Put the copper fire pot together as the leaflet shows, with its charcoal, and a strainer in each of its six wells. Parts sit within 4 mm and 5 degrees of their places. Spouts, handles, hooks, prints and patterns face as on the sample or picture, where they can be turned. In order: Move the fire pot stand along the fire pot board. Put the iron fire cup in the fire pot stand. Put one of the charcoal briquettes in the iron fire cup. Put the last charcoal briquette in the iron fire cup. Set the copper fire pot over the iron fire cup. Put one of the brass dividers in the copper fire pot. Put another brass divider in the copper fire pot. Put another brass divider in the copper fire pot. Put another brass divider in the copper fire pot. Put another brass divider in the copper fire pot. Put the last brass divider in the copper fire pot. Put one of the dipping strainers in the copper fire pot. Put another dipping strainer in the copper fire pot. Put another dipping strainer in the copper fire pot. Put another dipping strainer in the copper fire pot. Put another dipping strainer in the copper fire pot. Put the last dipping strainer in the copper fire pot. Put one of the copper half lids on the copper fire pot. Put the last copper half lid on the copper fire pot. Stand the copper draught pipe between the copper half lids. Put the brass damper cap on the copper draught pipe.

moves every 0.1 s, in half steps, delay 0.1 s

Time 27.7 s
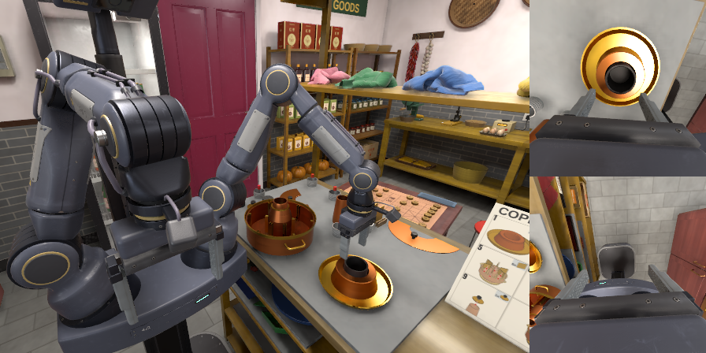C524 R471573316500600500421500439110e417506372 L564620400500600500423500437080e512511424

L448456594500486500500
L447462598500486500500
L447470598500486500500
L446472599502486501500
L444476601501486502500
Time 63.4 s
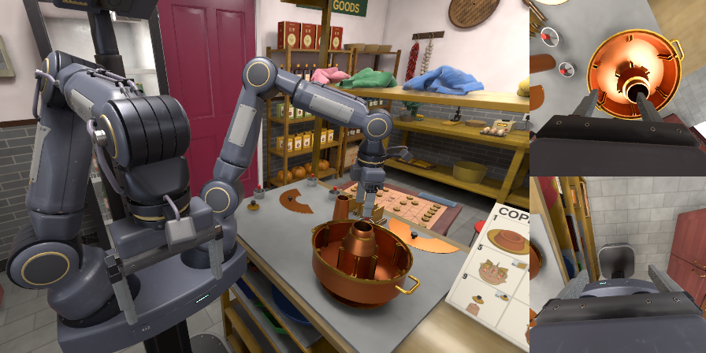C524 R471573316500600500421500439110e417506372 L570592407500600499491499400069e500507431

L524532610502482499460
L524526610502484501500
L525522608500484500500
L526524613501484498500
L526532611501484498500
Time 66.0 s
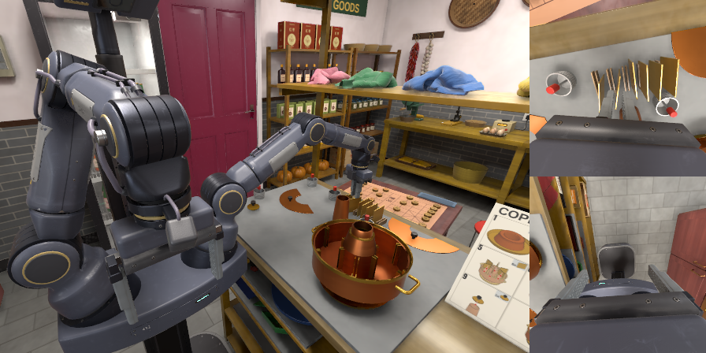C524 R471573316500600500421500439110e417506371 L598629494500600500535500406015e535546453

L496530499
L496522499
L496510499
hold
hold
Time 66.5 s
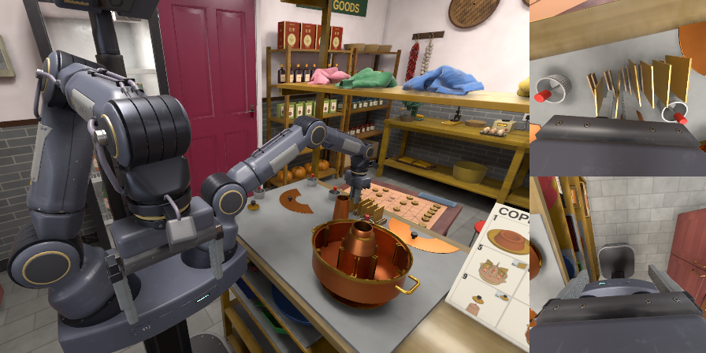C524 R471573316500600500421500439110e417506371 L598635494500600500533500406015e536548454

L498498499501500498485
hold
hold
hold
hold
hold
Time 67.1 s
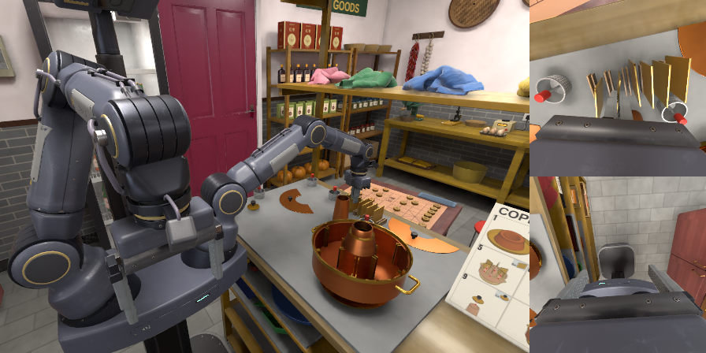C524 R471573316500600500421500439110e417506371 L598635494501600500533500406003e536548454

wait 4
L498498499
hold
hold
L498480499
L496460499
L482430497500496500500
L463414492500490500500
L438416485500484500500
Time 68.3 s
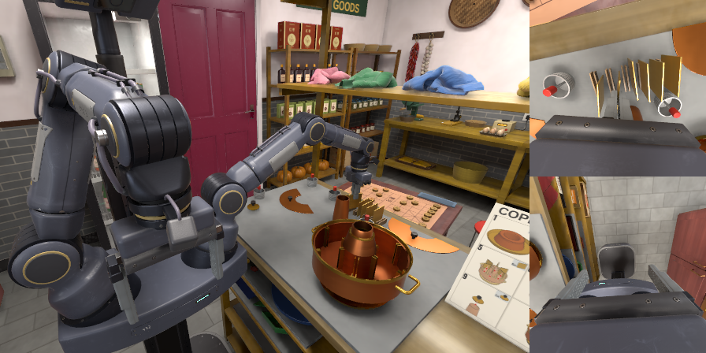C524 R471573316500600500421500439110e417506371 L597628493500600500534500406002e534544453

L416430480500480500500
L404448472499480502500
L400456465499478502500
L402462455500478500500
L407464446500478500500
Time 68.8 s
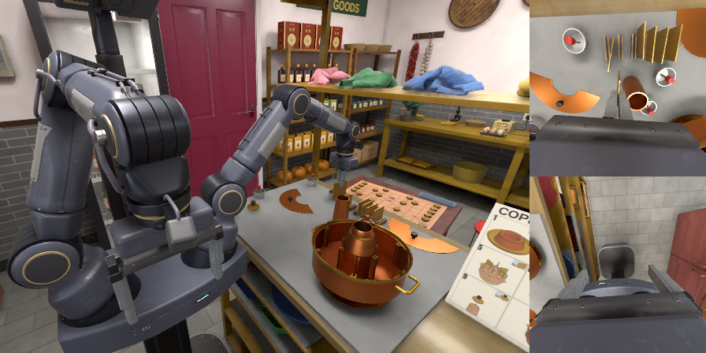C524 R471573316500600500421500439110e417506371 L577612487500600500549500413002e519522445

L417462432500478500500
L430460421499478502500
L448460409499478502500
L468464402498478501500
L489468394498478499500
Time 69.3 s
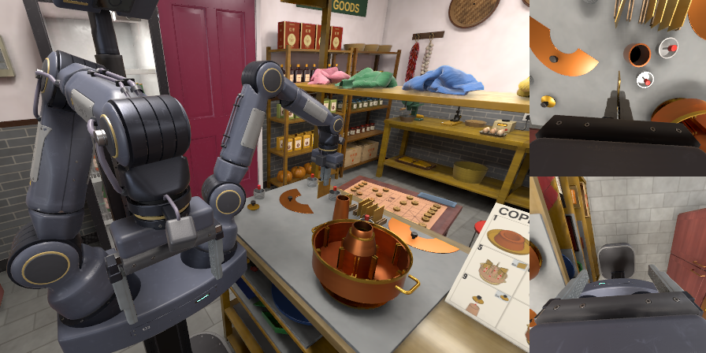C524 R471573316500600500421500439110e417506372 L558604472501600501564500423002e498507434

L506474392500478500500
L520480394500478500500
L532484395500478500500
L540482397498478499500
L544480398498478499500
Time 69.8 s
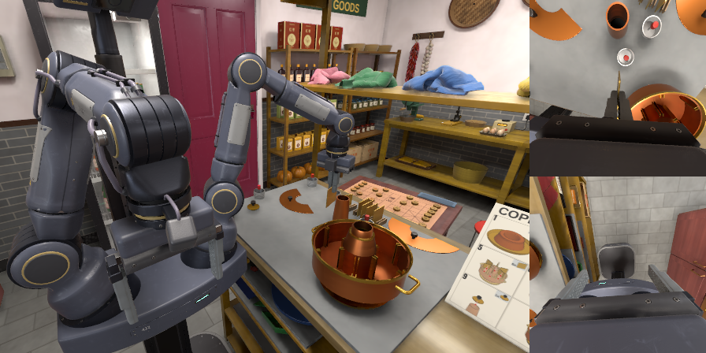C524 R471573316500600500421500439110e417506372 L560597442500600501579500438002e490504432

L545478402498478499500
L548482405500478500500
L546496415500480500500
L538512427500484500500
L522526456499490498500
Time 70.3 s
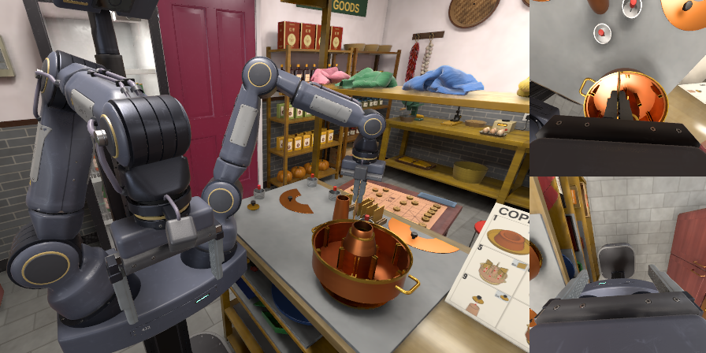C524 R471573316500600500421500439110e417506372 L572594418500600500589501454002e501507432

L507530483
L496522501
L495514503500500500500
hold
hold
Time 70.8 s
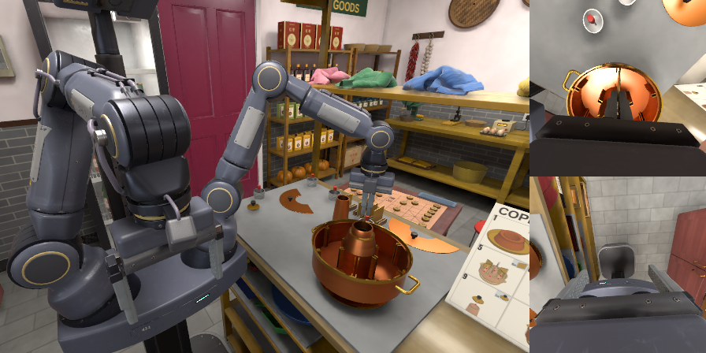C524 R471573316500600500421500439110e417506372 L575600412501600500591499458002e506509431

hold
hold
hold
L498508501e506506508
L498518501
L497528503
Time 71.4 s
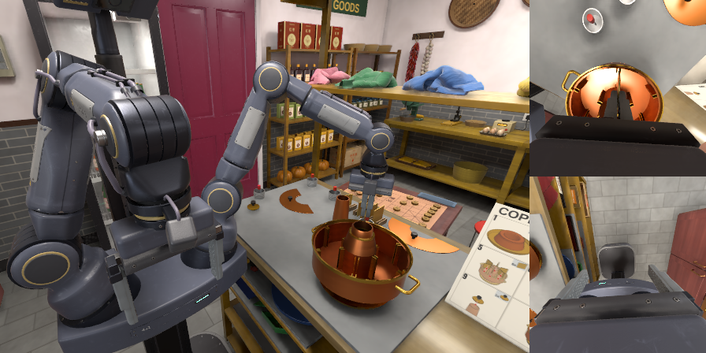C524 R471573316500600500421500439110e417506372 L575602412500600500591500458002e507510432

L498532501
L498538501
L498542501
L498544499
L496542499
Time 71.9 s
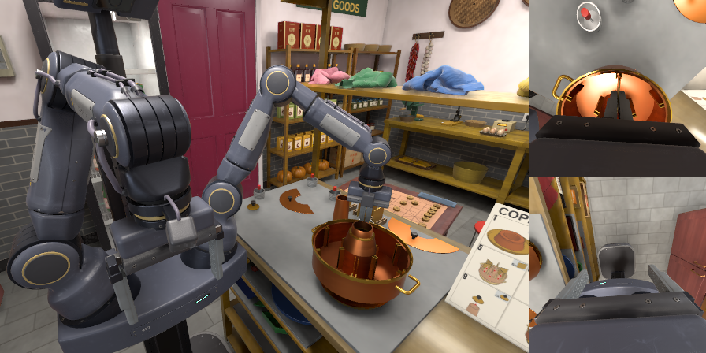C524 R471573316500600500421500439110e417506372 L576612412500600500591500458002e511512432

L496538499
L498530501
L498520501
L498510501
L496504499
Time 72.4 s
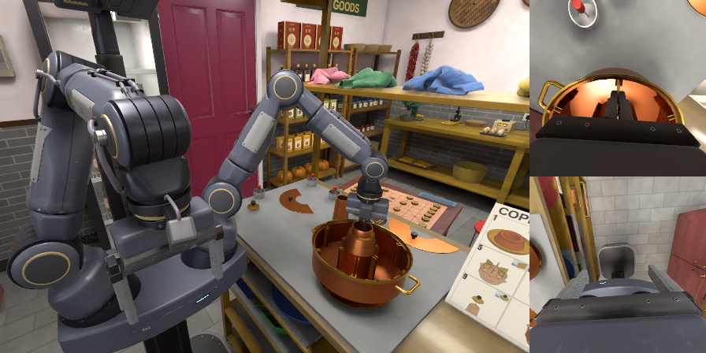C524 R471573316500600500421500439110e417506372 L576620412500600500591500458002e515515432

hold
hold
L498498501
L498500501500500500514
hold
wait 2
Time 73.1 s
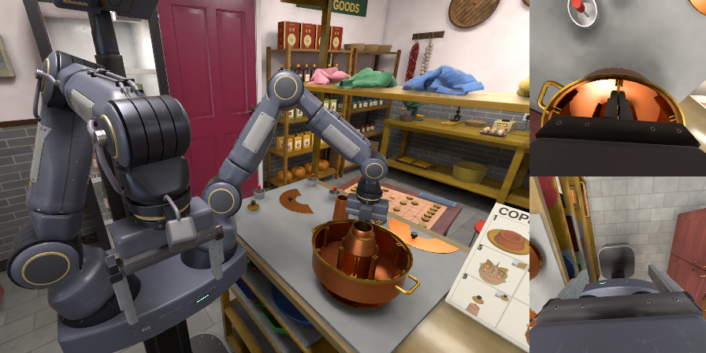C524 R471573316500600500421500439110e417506372 L575621412500600500591500458002e516515432

hold
hold
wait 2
L498478499
L498458501
L498430508
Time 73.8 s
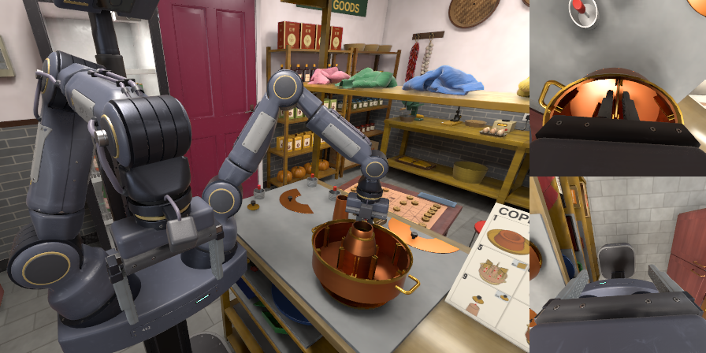C524 R471573316500600500421500439110e417506372 L576618412500600500591500458016e515515432

L499418520500502500500
L506440553500510500500
L513482589500520500500
L517510612500526500500
L517516612500528500500
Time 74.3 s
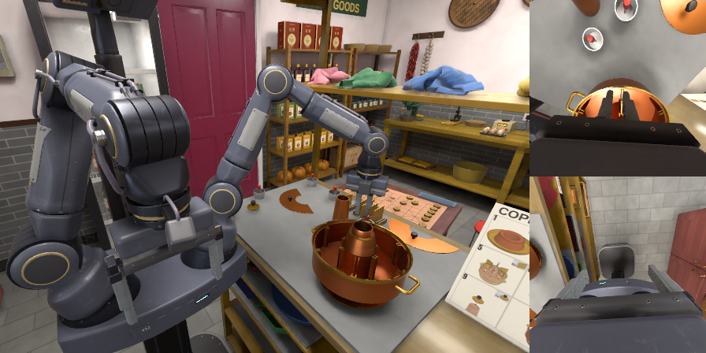C524 R471573315500600500421500439110e417506372 L577606422500600500588500452016e508511433

L515514614500528500500
L514510611500528500500
L516510610500528500500
L515512612500528500500e527530536
L516516610500528500500e528534543
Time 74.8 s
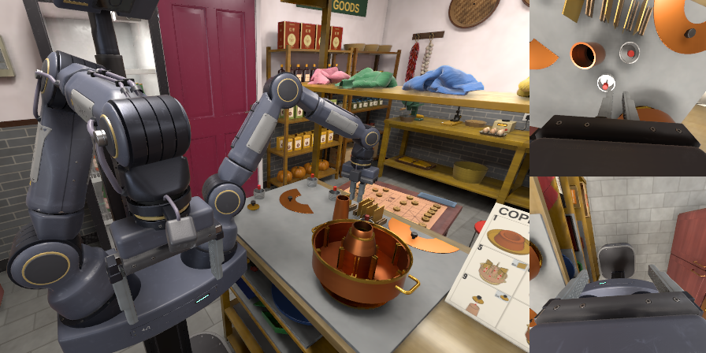C524 R471573316500600500421500439110e417506371 L583610454500600499572500430016e514516438

L515518612502528499500
L516520610502528499500
L516518608501528498500
L516514610500528500500
L516514608500526500500
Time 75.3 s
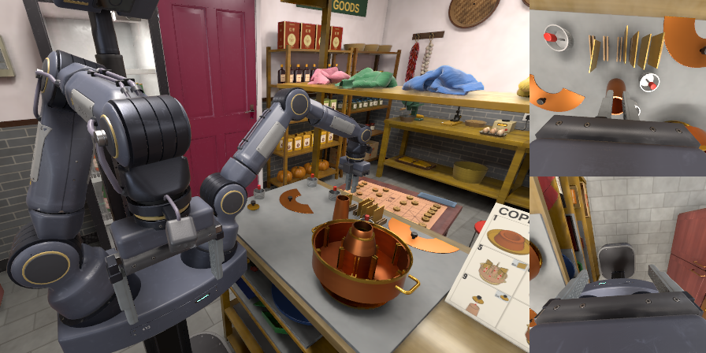C524 R471573316500600500421500439110e417506371 L587615480500600500554500416016e521526449

L514530593501524498500
L508544569501520498500
L504548538
L500540515502504501500
L498526499
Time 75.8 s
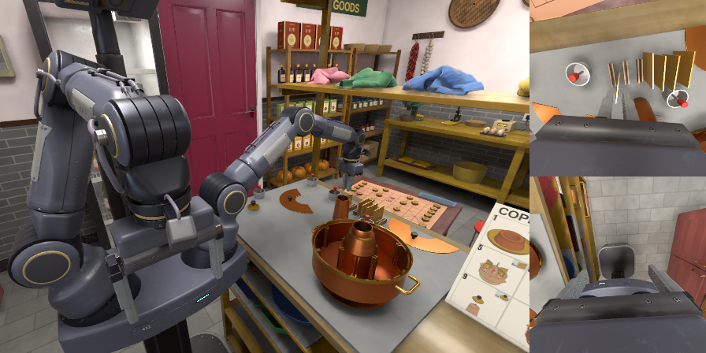C524 R471573316500600500421500439110e417506371 L590625501500600499538499407016e527541460

L497514497
L498504499501500498500
hold
L498498499
hold
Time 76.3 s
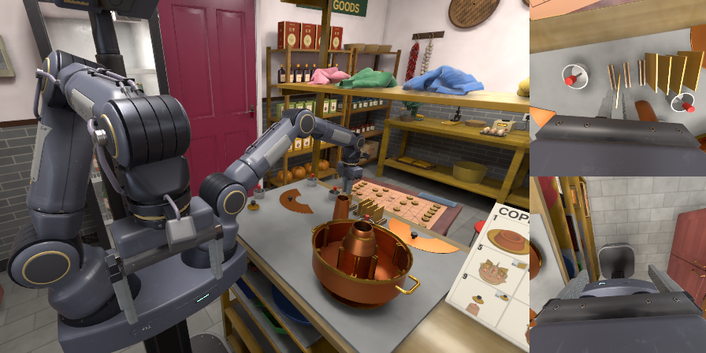C524 R471573316500600500421500439110e417506371 L590628501500600500538500407016e528542461

L498500499
L498514499
L498530499
L498536499
L498530499
L498516499
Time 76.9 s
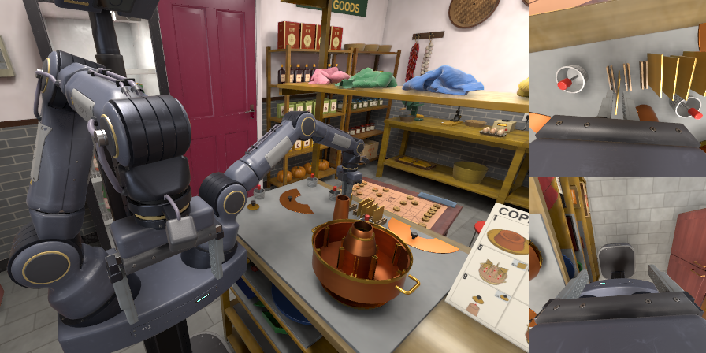C524 R471573316500600500421500439110e417506371 L591634501500600500538500407016e529545461

hold
hold
L496498499500500500484
hold
hold
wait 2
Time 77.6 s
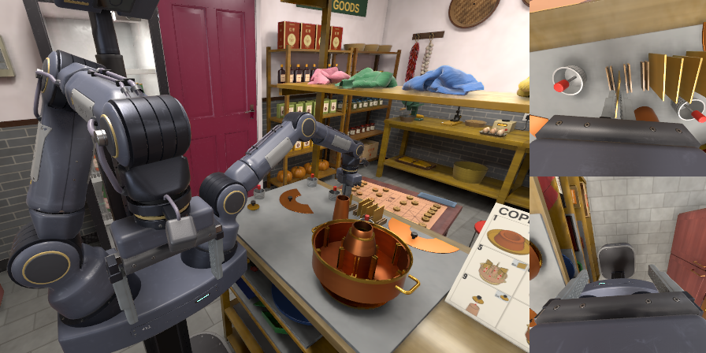C524 R471573316500600500421500439110e417506371 L590635501500600500538500407003e529545462

hold
hold
hold
L498480499
L498456499
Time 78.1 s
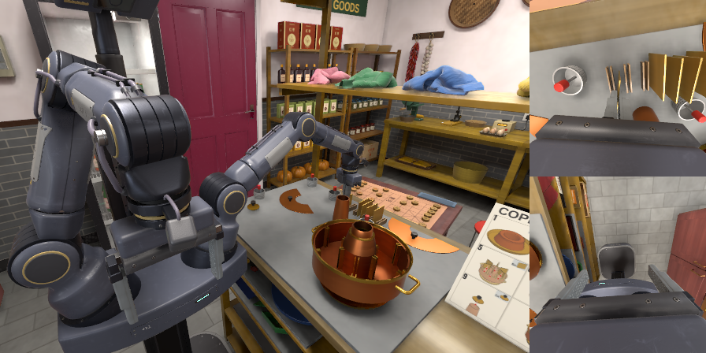C524 R471573316500600500421500439110e417506371 L590635501500600500538500407002e529545462

L498422499
L494402498
L474404489
L447422475500502500500e452430479
L422444458500504500500e436416468
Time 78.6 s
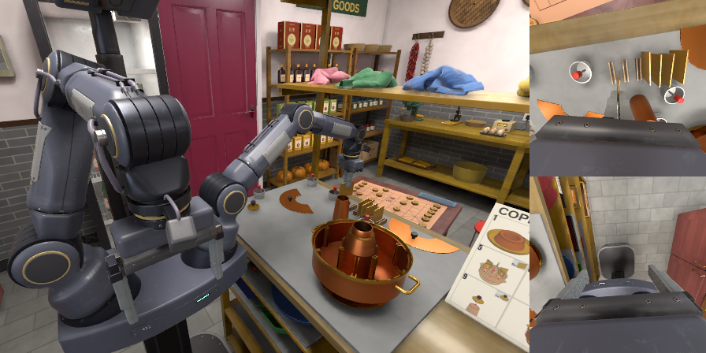C524 R471573316500600500421500439110e417506371 L589617500500600500538500407002e525537458

L409458446500506500500
L408470436499508502500
L410472428499508502500
L420470420498508501500
L428466412498508499500
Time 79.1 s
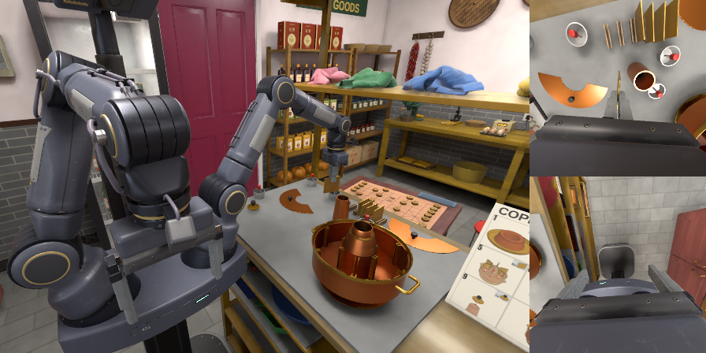C524 R471573316500600500421500439110e417506371 L568607486500600501532500405002e508516446

L449464404500506500500
L465460397500506500500
L489456395499508502500
L506452394498508501500
L521450398498508501500
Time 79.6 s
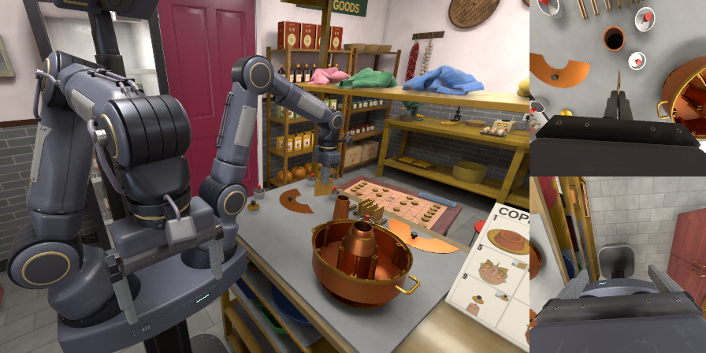C524 R471573316500600500421500439110e417506372 L556598461501600501526500404002e492504431

L531450401500508500500
L541452403500506500500
L547458403500506500500
L553466402498508499500
L557476404499508498500
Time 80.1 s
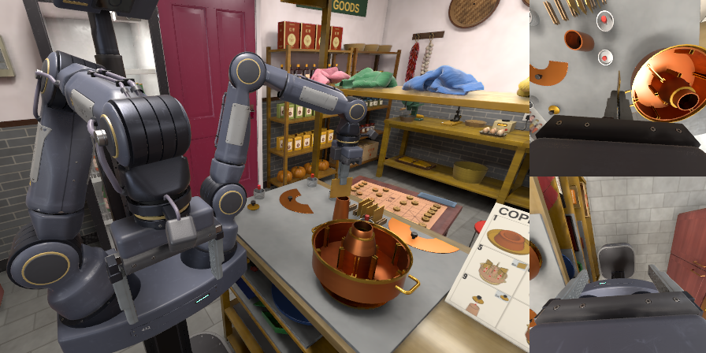C524 R471573316500600500421500439110e417506372 L565586435499600501520501402002e491504431

L559492404499508498500
L558508402500508500500e580538528
L553526404500506500500
L549536410499506498500
L538544413499508498500
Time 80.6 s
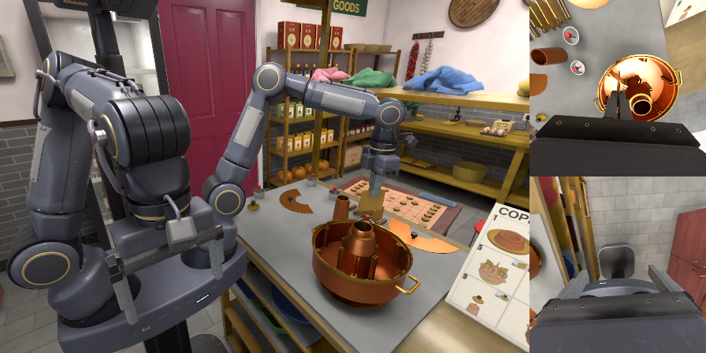C524 R471573316500600500421500439110e417506372 L580586410500600501514501401002e508512437

L528546427500506500500
L514546454
L505540483
L498526499
L496514501
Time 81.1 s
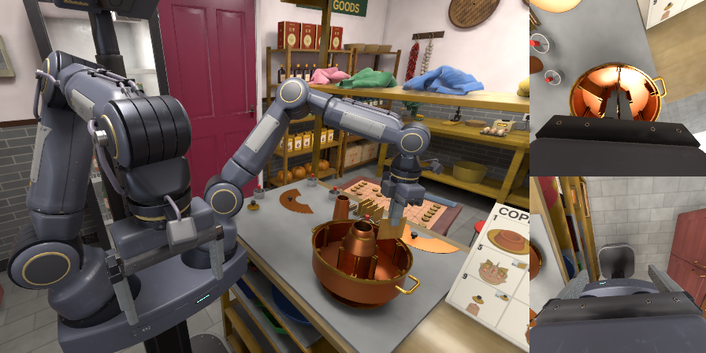C524 R471573315500600500421500439110e417506372 L587598395500600500510501400002e522520434

hold
hold
hold
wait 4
L497496503
hold
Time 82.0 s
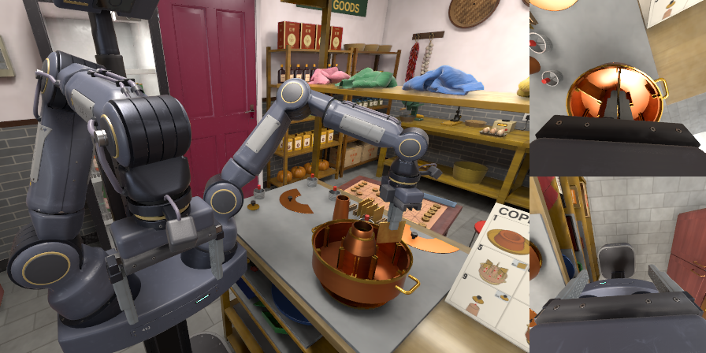C524 R471573316500600500421500439110e417506372 L587600395500600500510500400002e523521434

hold
L496498499
L496500499
L496508501
L498518501
L498526501
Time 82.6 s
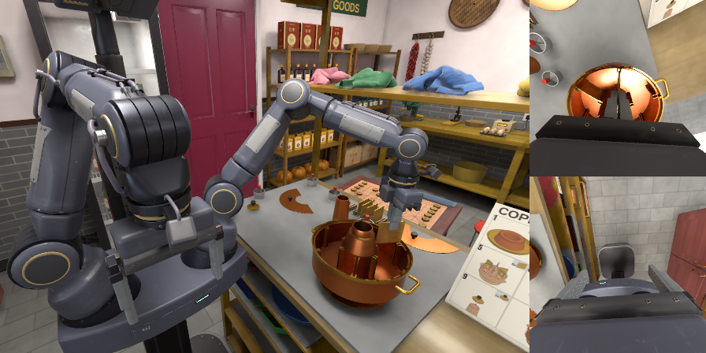C524 R471573316500600500421500439110e417506372 L587601395500600500510500400002e523521435

L498532501
L498538501e512514508
L496542501e516516509
L496544501
L498542501
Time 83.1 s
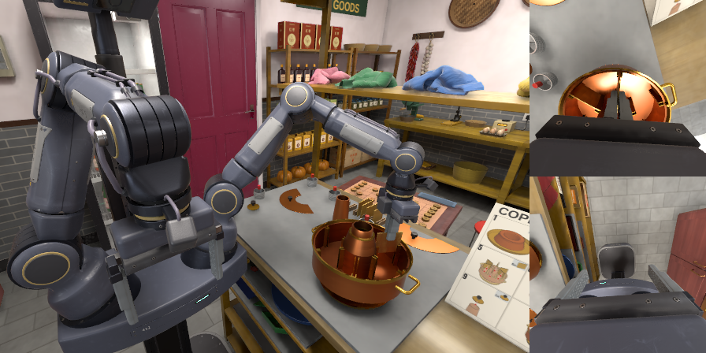C524 R471573316500600500421500439110e417506372 L587610395500600500510500400002e526524436

L498538501
L498530499
L498520499
L496512501
hold
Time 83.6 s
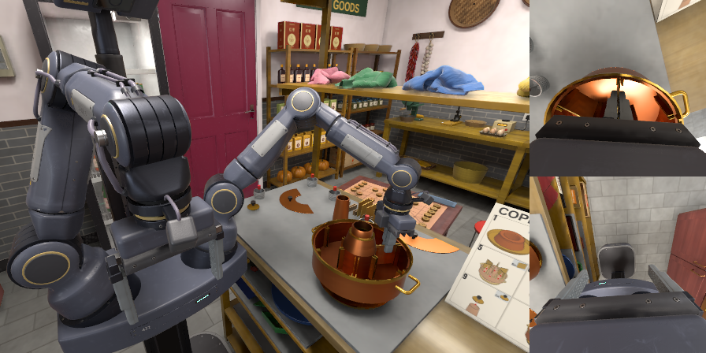C524 R471573316500600500421500439110e417506372 L587620395500600500510500400002e529527436

hold
hold
L498498499500500500514
hold
hold
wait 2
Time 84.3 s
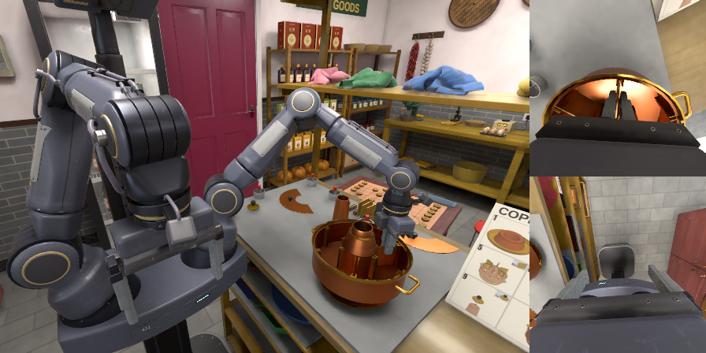C524 R471573316500600500421500439110e417506372 L587621395500600500510500400015e529527436

hold
hold
hold
L496478501
L497456503
L500426508
